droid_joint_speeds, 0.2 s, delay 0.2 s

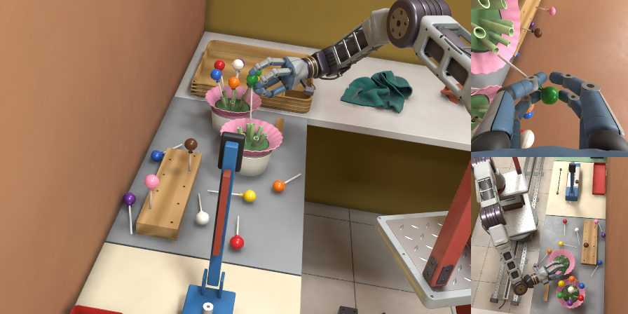R joints -5 76 57 78 89 -152, 854 303 226, -22 96 -16, -34 8 94, 2, tips 18 -11 144, 18 8 142, -18 21 147, -18 -21 146. Torso joints 554. Base. Camera -430 751 896, 79 -26 -56, -23 -97 11

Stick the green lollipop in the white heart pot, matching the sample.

[-0.02, 0.01, 0.02, 0.02, -0.02, -0.03, 0.98, 0.000, 0.000, 0.000, 0.000, 0.000, 0.000, 0.000, 0.000, 0.000, 0.000, 0.000, 0.000, 0.000, 0.000, 0.000, 0.00]
